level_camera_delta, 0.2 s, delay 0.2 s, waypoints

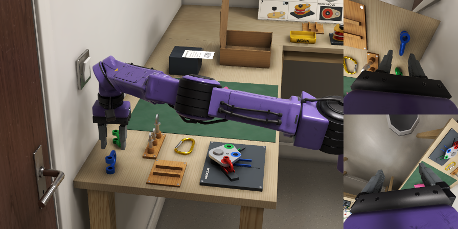R 513 488 1451, 0 100 0, -89 0 -47, 94. L -161 777 1374, 0 100 0, -99 0 12, 44. Camera 839, 0 45 89, 100 0 0

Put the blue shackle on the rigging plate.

R499500501 L498528501500500501500
